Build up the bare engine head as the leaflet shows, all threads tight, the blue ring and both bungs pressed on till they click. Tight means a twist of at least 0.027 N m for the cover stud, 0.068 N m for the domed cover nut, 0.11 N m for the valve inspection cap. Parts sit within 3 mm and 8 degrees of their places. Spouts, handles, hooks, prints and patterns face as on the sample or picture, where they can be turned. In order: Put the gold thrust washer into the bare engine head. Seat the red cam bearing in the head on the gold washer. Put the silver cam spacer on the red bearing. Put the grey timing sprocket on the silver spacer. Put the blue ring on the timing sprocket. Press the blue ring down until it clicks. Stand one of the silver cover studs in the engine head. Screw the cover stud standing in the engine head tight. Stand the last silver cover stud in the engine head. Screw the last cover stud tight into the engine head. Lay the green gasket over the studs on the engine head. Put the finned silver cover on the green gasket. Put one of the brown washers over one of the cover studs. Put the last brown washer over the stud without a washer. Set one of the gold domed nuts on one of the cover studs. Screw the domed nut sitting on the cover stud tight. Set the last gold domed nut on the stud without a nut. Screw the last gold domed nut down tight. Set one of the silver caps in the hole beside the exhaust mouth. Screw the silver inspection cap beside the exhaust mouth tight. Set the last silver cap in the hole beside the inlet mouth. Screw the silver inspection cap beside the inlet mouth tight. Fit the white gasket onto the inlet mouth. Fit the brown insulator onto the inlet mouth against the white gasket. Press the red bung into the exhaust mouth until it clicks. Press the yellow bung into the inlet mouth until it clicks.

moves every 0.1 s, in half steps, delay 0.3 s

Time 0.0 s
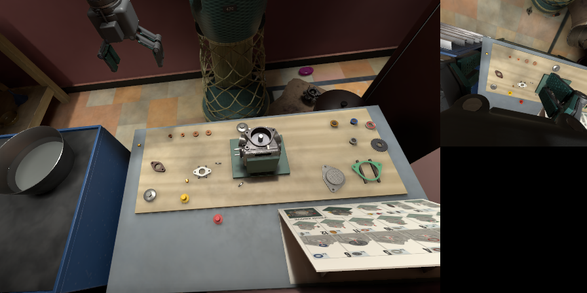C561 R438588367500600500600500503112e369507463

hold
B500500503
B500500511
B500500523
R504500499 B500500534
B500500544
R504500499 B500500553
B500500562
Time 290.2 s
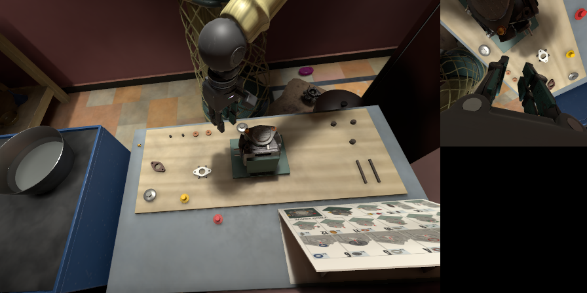C561 R488618339490599503425494434030e575512415

R383534509511454512500e451520440
R385536509510458509500e442518437
R385540509508462507500e434516434
R386542510507464506500e424512433
R388546512505468504500e412508432
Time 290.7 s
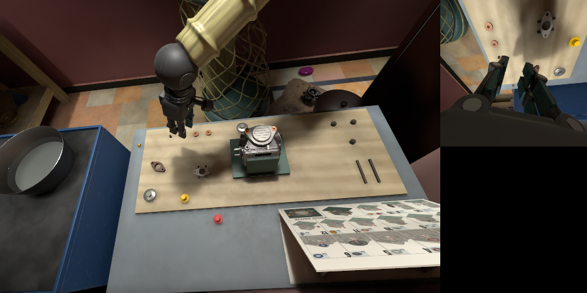C561 R455626341475597506464496407030e562517398

R390550513504470501500e405502434
R393554516501474498500e394504435
R397558517499476496500e387502439
R404562520497478495500e383504444
R415560519497482497500
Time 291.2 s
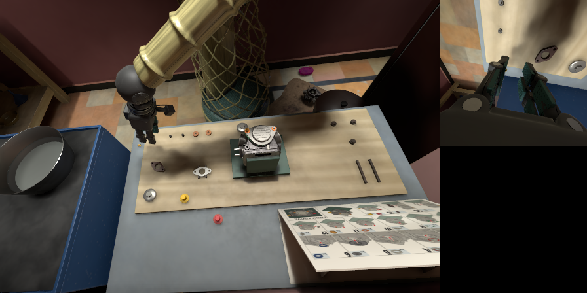C561 R425639344472596503494502400030e540520380

R437546515497488497500
R462528509499492498500
R484512506
R497502503
hold
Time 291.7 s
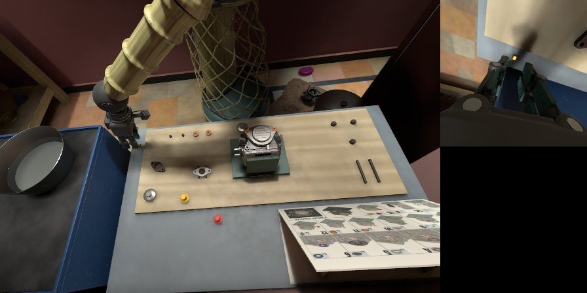C561 R402654348475597498511501401030e511522366

hold
hold
hold
R501504502500506500500
R503510505500512500500
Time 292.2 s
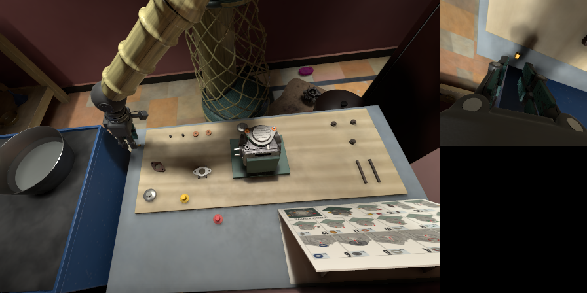C561 R401655348475597498512501401030e508523365

R503520503500514500500
R501526502498512499500e497522495
R499522502498508499500
R499514502
hold
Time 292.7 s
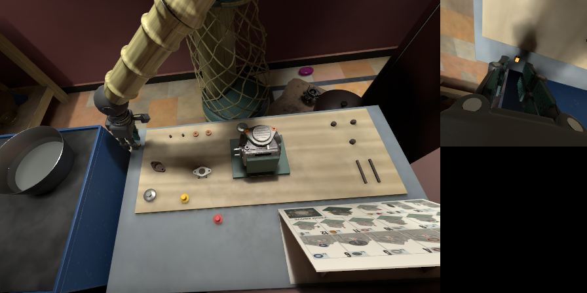C561 R401658349476597500504501400030e508525365

R502500501
hold
hold
R502500501499500502478
R502502501
R502502501500500500500
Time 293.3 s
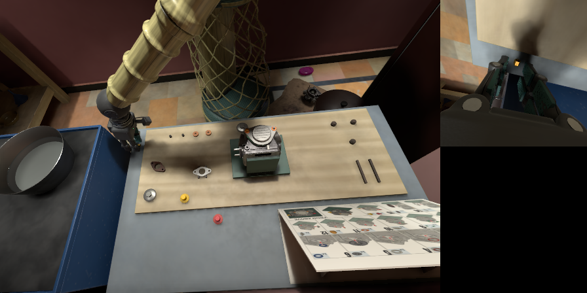C561 R401661349476597500501500400030e507528364

hold
hold
hold
R500500500500500500497
R500500500500500500497
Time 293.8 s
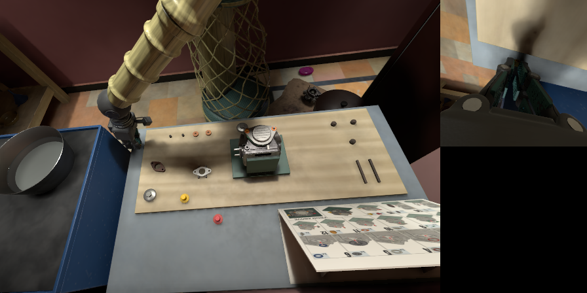C561 R401661349475597500501500400010e507528364

R500500500500500500497
R500500500499500502497
R500500500499500502497
R500500500500500500497
R500500500500500500497
R500500500500500500497
R500500500500500500497
R500500500500500500497
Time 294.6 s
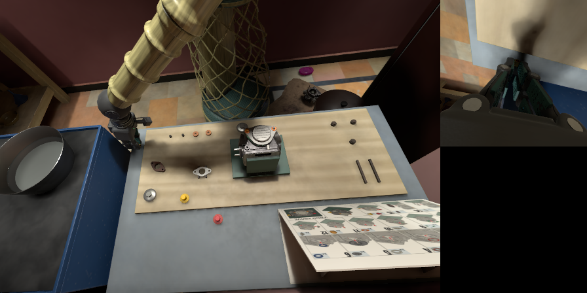C561 R401661349475597500501501400010e507528364

R502496501498500499497
R502490501498500501497
R508470500493504504497
R521442500485510508497e544456521
R540416499475516513497e570438538
R558400494465522519497e602434556
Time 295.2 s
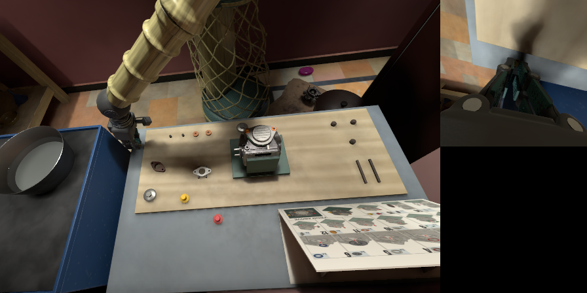C561 R401660349475597499501500400010e507527364

R575396493460526522497e629448572
R584398492460528523497e643466587
R591406489462528522497
R594418486465526521500
R597426481468524522500
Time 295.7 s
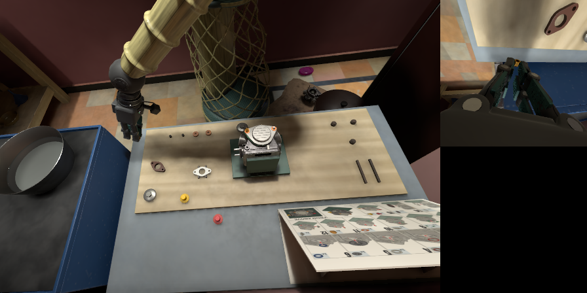C561 R413639347461590481487474404010e529512376

R603430483474524524500
R609434484480522525500
R611440483485520529500e505400573
R612448481493518531500e492416554
R616454480501516532500e494444540
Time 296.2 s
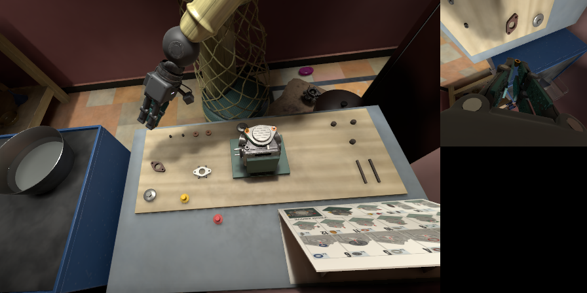C561 R439616343438571467475442423010e561501404

R622462482507514533500e504476528
R624468485514514538500e514506515
R624476485523512540500e524532503
R626488483531510543500e531554493
R625502487537508544500e538576484
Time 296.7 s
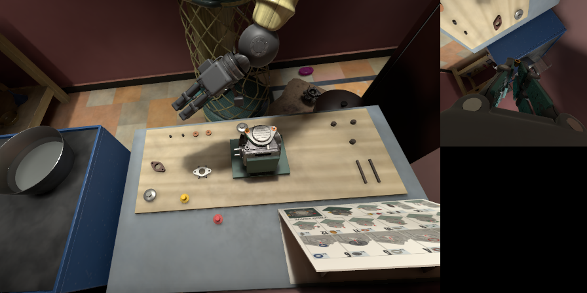C561 R470602338416548475482431429010e562483419

R622514488541506546500e540596478
R617528491545506545500e537608475
R608544495550506544500e533622472
R593556496550506544500e529630473
R580568499548504541500e522632475
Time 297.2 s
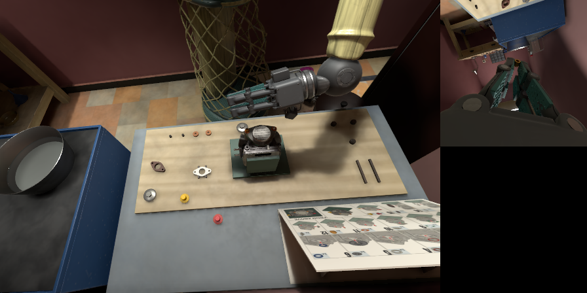C561 R504599335402515492500451413010e571498418

R561566499540504535500e514618481
R535552500528502525500e508588488
R515530498515502513500e502550492
R502514499507500504500
hold
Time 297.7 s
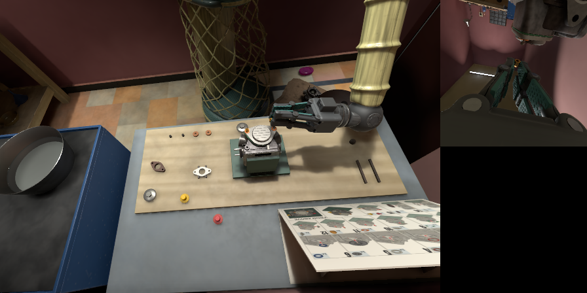C561 R529613335402481496505492400010e577530412

hold
R500500500
R500502500
R500504500
R500508500
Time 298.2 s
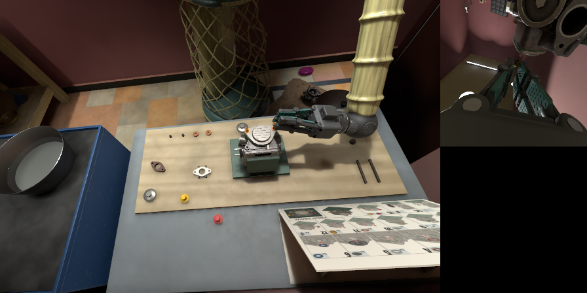C561 R531617334403475495505500400010e578536411

R500512500
R498514499
R498512499
R500506500
hold
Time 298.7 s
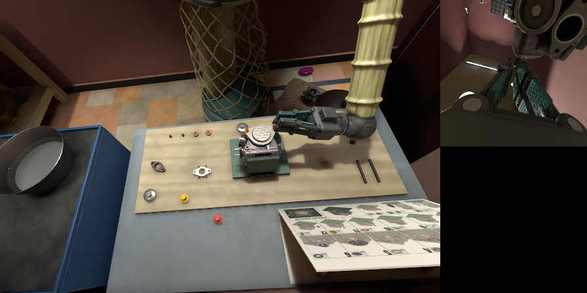C561 R531619334403475495505500400010e577538410

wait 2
R500498500
R500496500
R500496500500500500497
R500496500500500500497
hold
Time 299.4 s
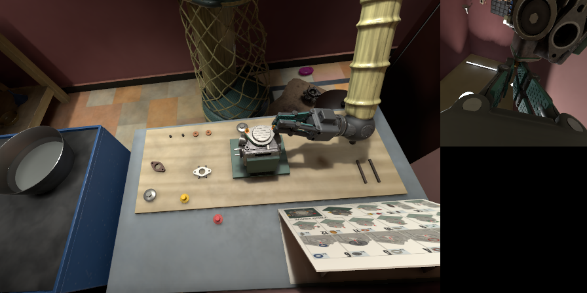C561 R531620334403475495505500400010e577539410

R500496500499500502497
R500500500500500500497
R500500500500500500497
hold
hold
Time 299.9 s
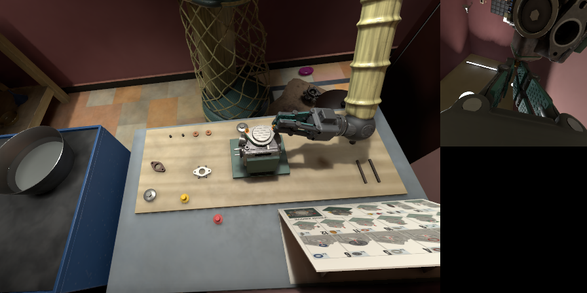C561 R531620334403475495505500400010e577538410

R501500502500500500497
R501500502500500500497
R500500500500500500497
R500500500498500499497
hold
R500502500
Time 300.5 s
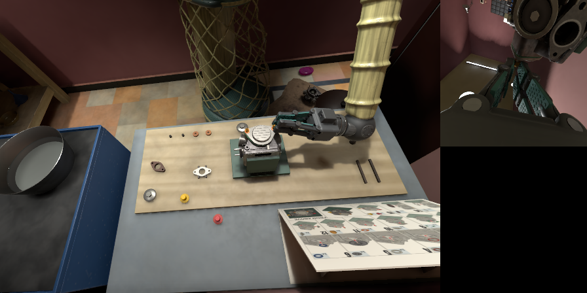C561 R531620334403475495505500400010e577538410

R500502500
R500502500
R500502500
hold
hold
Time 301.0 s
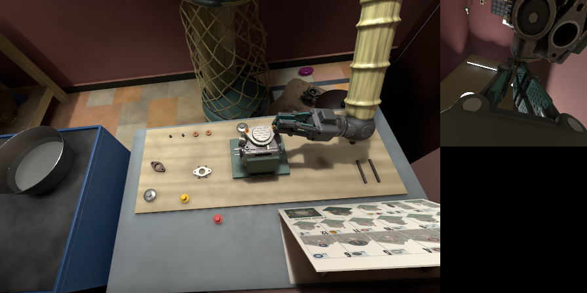C561 R531620334403475496505499400010e577539410

R500500500
hold
R500498500
R500496500
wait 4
R500502500
hold
R500502500
hold
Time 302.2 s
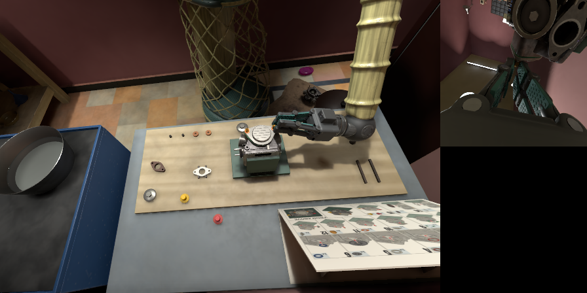C561 R531620334403475496505499400010e577539410

hold
R500500500500500500510
R500500500500500500505
hold
hold
hold
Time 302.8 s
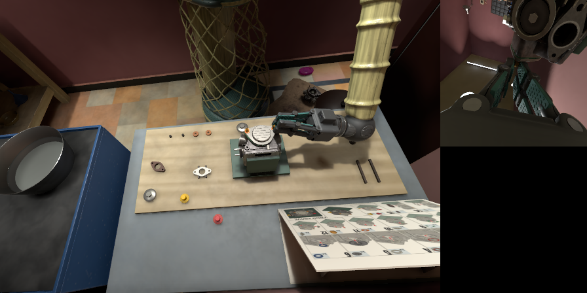C561 R531620334403475496504499400010e577539409

R501496502
R506492502502500499500
R512486502506500493500
R516484503512502487500
R516488509523502473500e489432501
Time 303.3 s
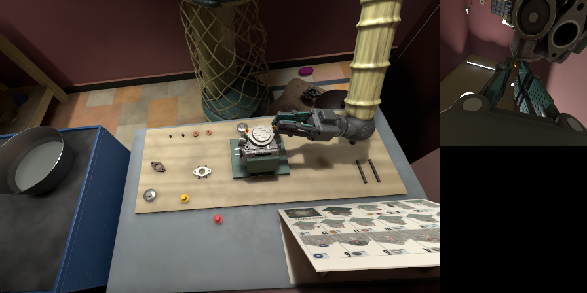C561 R531620334403475496505500400015e577539410

R511492512532502464500e478410496
R504492514536500456500e464394489
R497494516539496453500e450384485
R491494516539490453500e438380484
R487492515539488453500e425380480
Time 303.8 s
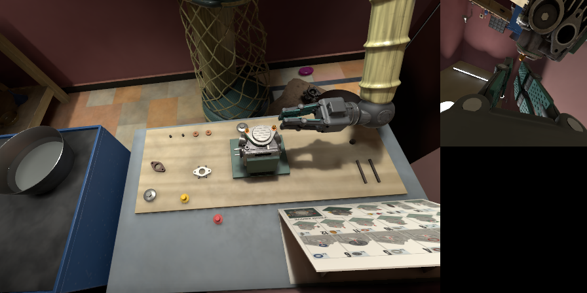C561 R535617336400498494506519402015e575524410

R488492513537486453500
R488492511535482452500
R486492511533478453500
R487492509531478453500e374408473
R488492507531476451500e363418470
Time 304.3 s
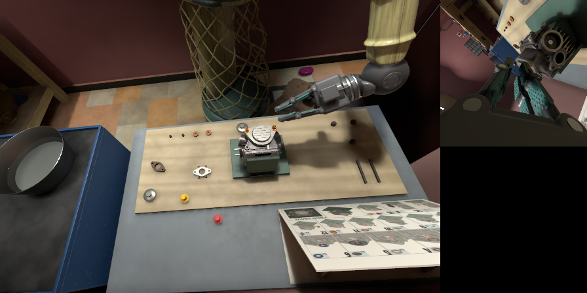C561 R532616340410543491530545416015e557493405

R488494507529474450500
R486494504525474451500
R487496500523474451500
R491498495521472450500e324484462
R494504492519472451500e336498468
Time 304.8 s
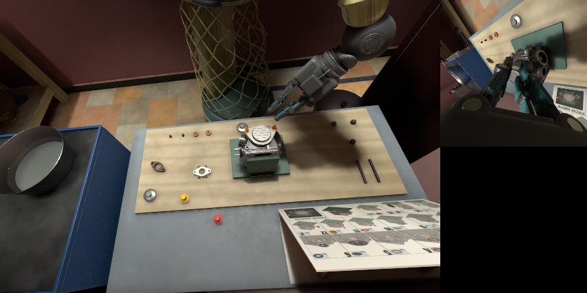C561 R529614342441580491568543441015e522469397

R498508491516474453500e344516470
R500510492513476456500
R500510494508480465500
R499508496505488476500
R502504499502494488500
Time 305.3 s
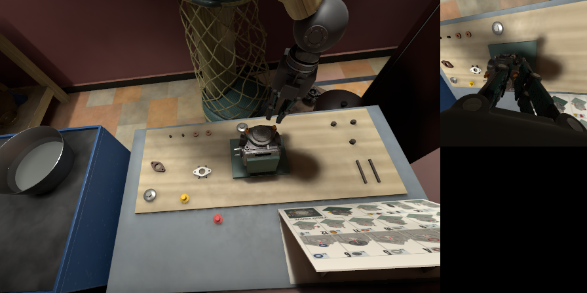C561 R527615340484599497594514468015e477465388

hold
hold
hold
R498504501
R496510499
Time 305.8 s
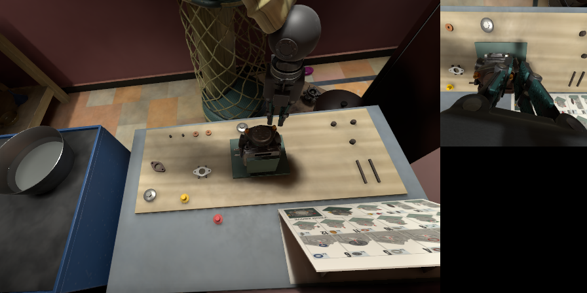C561 R528617339500600500597500477015e456473384

R498516499502500501500
R501518502
R501514504
R499510502
hold
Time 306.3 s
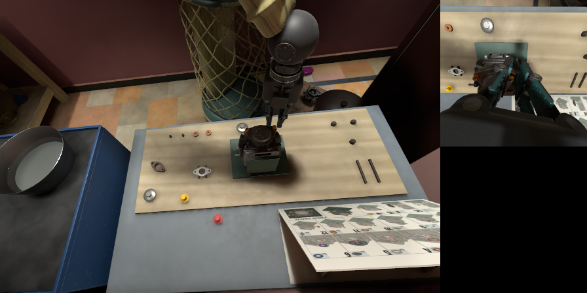C561 R527619339499600500597501476015e457474383

hold
R500504500500500500493
hold
hold
R498500501500500500497
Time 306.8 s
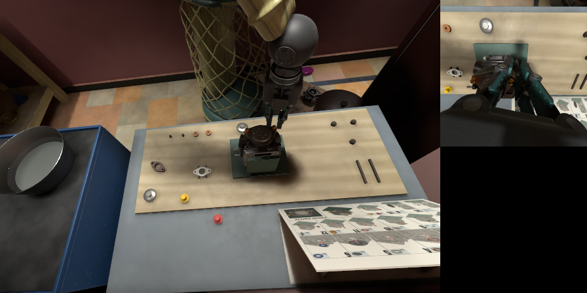C561 R527621340499600500597501476015e458475382

R502502499500526500500e525488506
R512504495500574500500
R518504489500608500500e589468516
R515504484500620500500e598468521
R511504483500622500500e594474522
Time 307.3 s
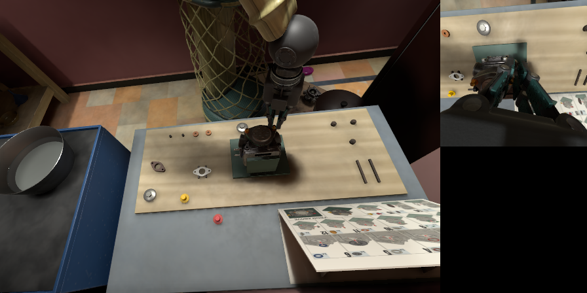C561 R528621339500600500593500463009e460474382

R506502479500622500500e587480522
R500500479499622502500e585484523
R496500478499620502500e582486525
R494498484498594501500
R496498493498546501500
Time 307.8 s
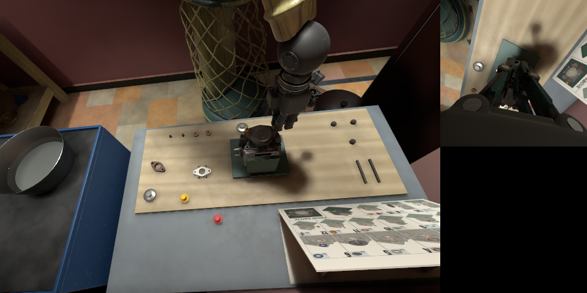C561 R532621335500600501508501400009e483467388

R498498499498512501500
hold
hold
R500498500499500502505
hold
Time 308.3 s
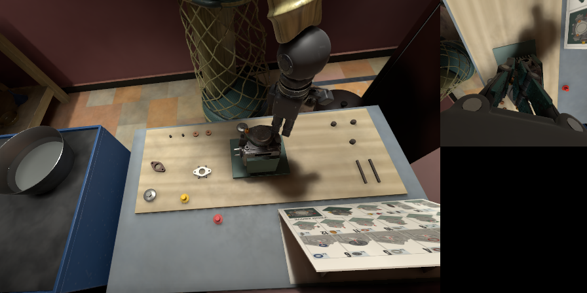C561 R531621332500600501455501410009e494465391

hold
hold
R500500506500472500500
R504504516500426500500e453506484
R502504521500392500500e433510480
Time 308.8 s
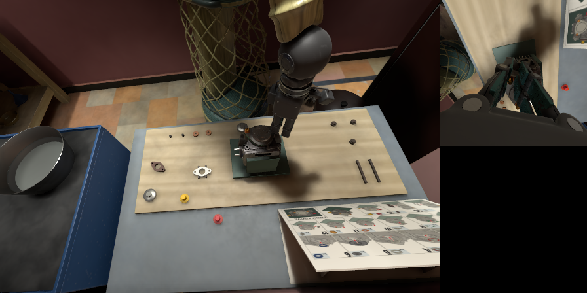C561 R531621332499600500455500411014e495465391

R498500522500382500500e423514479
R494498521500382500500e415518479
R490500520500382500500e413524478
R487500517500382500500e409530477
R483500514502382501500e406536478
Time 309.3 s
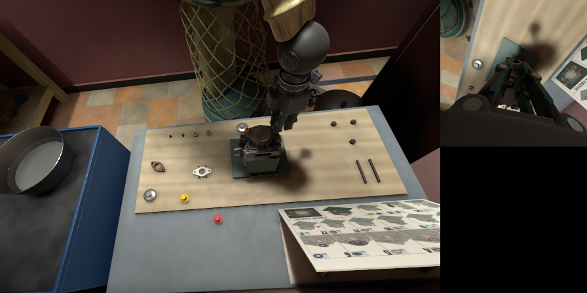C561 R531622336499600500535500406014e482467387

R485498508502408501500e427532485
R493500504500456500500
hold
R502500499500500500500
hold
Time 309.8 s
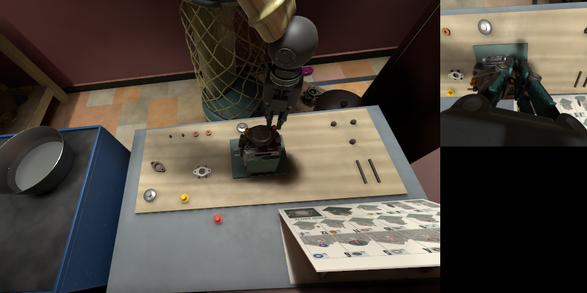C561 R527622340499600500597501476014e459474382

hold
R501500498500502500494
hold
hold
hold
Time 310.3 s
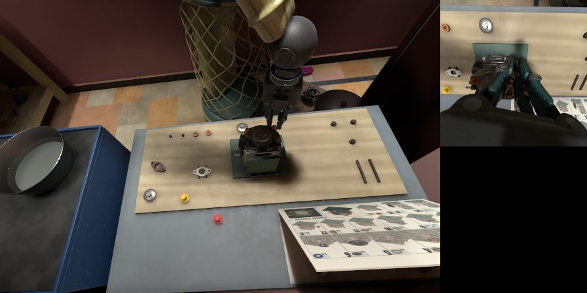C561 R527622340499600500597501477014e458475382

R503500497500528500500
R512500495500576500497e563472513
R517500491499610502500e592462519
R517500486499622502500e598464523
R511500483498622499500e593472524
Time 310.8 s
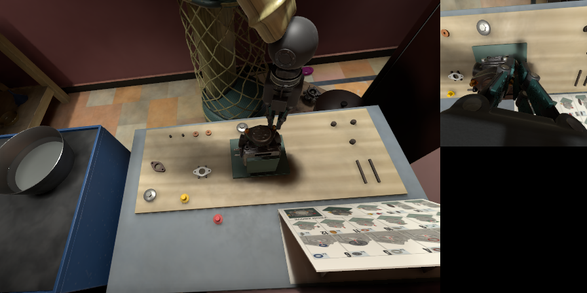C561 R528622339500600501593500463009e459475382

R506500479498620499500e591476525
R502500480499620502500e587482524
R498500479499620502500e583486523
R494498484498592501500e565490519
R496498493498544501500
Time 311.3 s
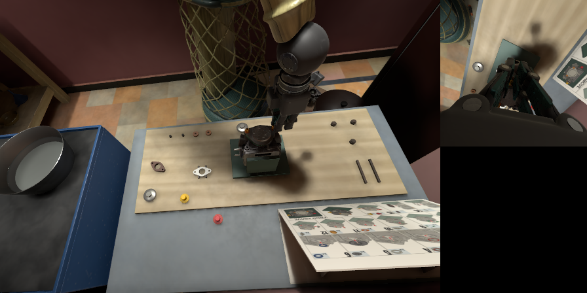C561 R531622335500600501508501400009e482467387

R498498499498512501500
hold
hold
R500498500499500502505
hold
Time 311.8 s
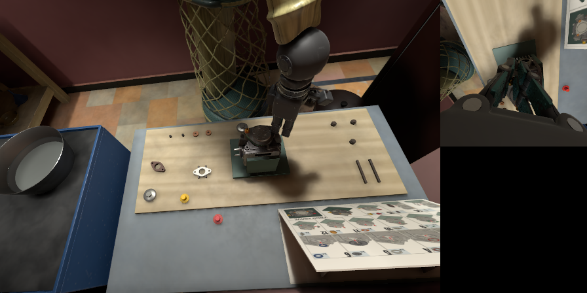C561 R531622332500600500455500411009e494465390

hold
hold
R500500506500472500500
R504500516500424500500e454506486
R502500521500392500500e435510481
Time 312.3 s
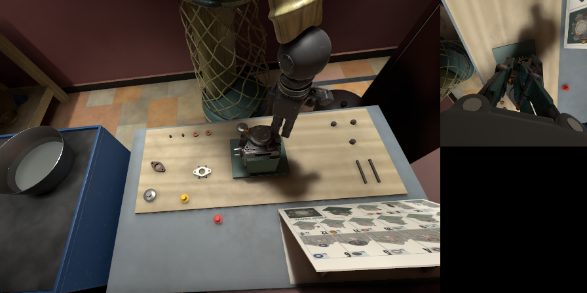C561 R531622332499600500455500411014e495465391

R498500520500382500500e423514479
R494500521500382500500e415518479
R490500520500382500500e411524478
R487498517500382500500e408530479
R483498514500382500500e406536478
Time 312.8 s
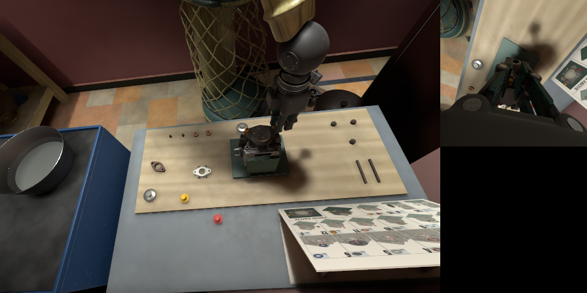C561 R531622336499600500535500406014e482467387

R487498509500408500500e427532485
R493500504502456501500e467516492
hold
R502500499500500500500
hold
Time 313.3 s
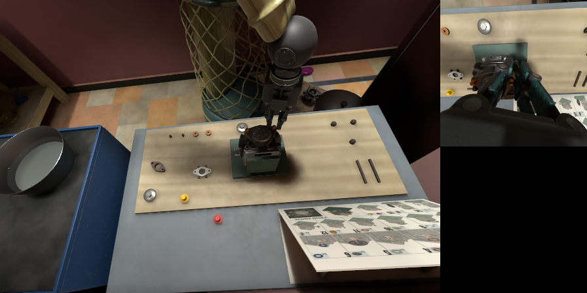C561 R527622340500600500597500476014e459474382

R499500498500502500494
hold
hold
R500500500498502499497
hold
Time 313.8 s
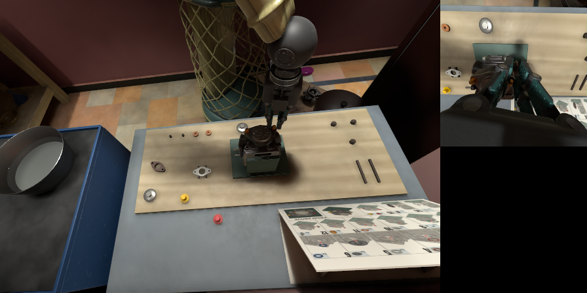C561 R527622340500600501597500477011e458475382

R500500500499502502497
R504500499499528502500
R512500495500576500500e555476510
R515500490500608500500e583468516
R515500486500620500500e594468522
